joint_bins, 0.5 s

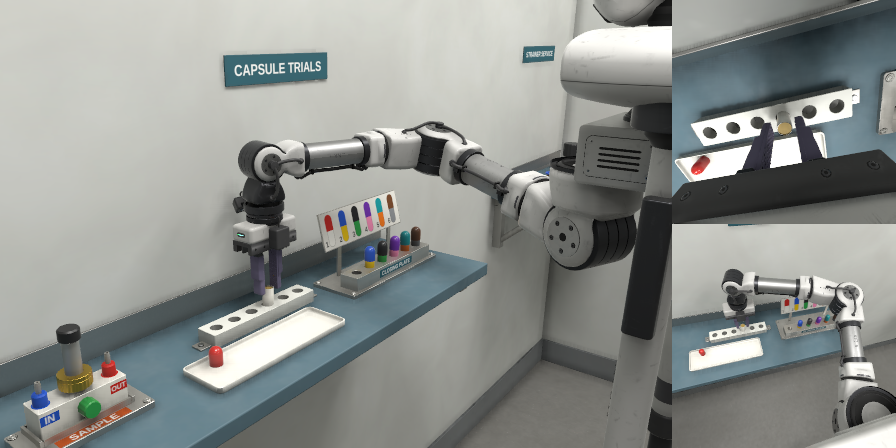R joints 23 102 -88 96 -77 90 -107, 712 233 62, -1 0 -100, 1 -100 0, 29. Torso joints 618. Base. Camera -37 940 484, 61 -74 -29, -77 -64 0

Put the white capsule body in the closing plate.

128 125 125 129 125 125 128 38 128 128 128 128
